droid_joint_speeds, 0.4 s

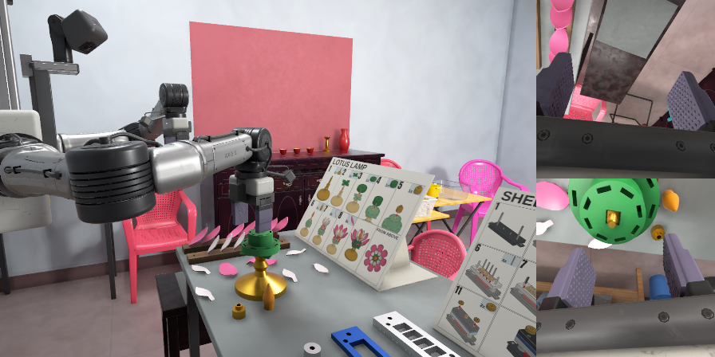R joints 98 77 -93 106 93 -94 -159, 452 -464 950, 0 0 -100, 13 -99 0, 68. L joints 92 10 -64 98 96 -115 89, 450 -18 1077, 0 0 -100, 0 100 0, 94. Torso joints 224. Base. Camera 66 -1084 1178, 56 81 -17, 82 -57 0

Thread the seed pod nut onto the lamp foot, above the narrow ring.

[-0.31, 0.39, -0.12, 0.14, -0.20, 0.38, 0.33, 0.53, 0.00, 0.00, 0.00, -0.01, 0.00, 0.00, -0.01, 0.00, 0.000, 0.000, 0.000, 0.000]
